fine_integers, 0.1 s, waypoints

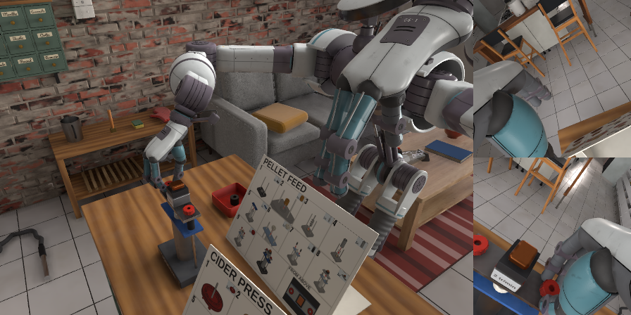R 784 -19 253, 0 1 -100, 99 12 0, 18, tips 21 36 153, 34 75 154, 9 74 154. L 678 523 577, 0 0 -100, -98 -19 0, 119, tips 21 14 152, 30 -130 154, 6 -130 154. Base. Camera 989 773 793, -40 -76 -51, -87 48 -3
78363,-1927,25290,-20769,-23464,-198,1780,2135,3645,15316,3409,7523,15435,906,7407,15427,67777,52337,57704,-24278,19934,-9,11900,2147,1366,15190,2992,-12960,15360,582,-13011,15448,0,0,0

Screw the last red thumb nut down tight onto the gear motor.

78467,-1845,25290,-25985,-17610,-150,383,2344,5342,14818,3266,6814,15219,841,6767,15136,67861,52311,57587,-24263,19990,-49,11900,2147,1366,15190,2992,-12960,15360,582,-13011,15448,33,-17,1
